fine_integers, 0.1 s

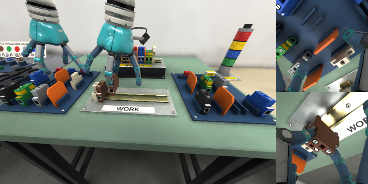R 409 115 73, -2 24 -97, -100 -6 0, 33, tips 0 -22 122, 75 0 122, 0 24 123, -75 0 122. L 450 322 80, -2 23 -97, 100 7 0, 67, tips 0 40 123, 96 0 108, 0 -40 123, -92 0 112. Base. Head 7 36. Camera 164 12 206, 80 10 -59, 13 -99 0
40911,11489,7310,-21556,20362,2634,3316,0,-2220,12223,7502,0,12177,0,2436,12259,-7504,0,12175,45000,32200,7969,-20221,-21588,-2385,6707,0,4020,12308,9641,0,10837,0,-4027,12335,-9203,0,11220,0,0,0,1298,6280

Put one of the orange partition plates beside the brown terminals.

40974,12412,6837,-21525,20340,2628,1865,0,381,10717,7512,0,12169,0,-1405,9611,-7513,0,12168,44994,32100,7986,-20231,-21583,-2394,6758,0,4042,12309,9597,0,10874,0,-4063,12339,-9603,0,10820,21,0,0,1300,6279
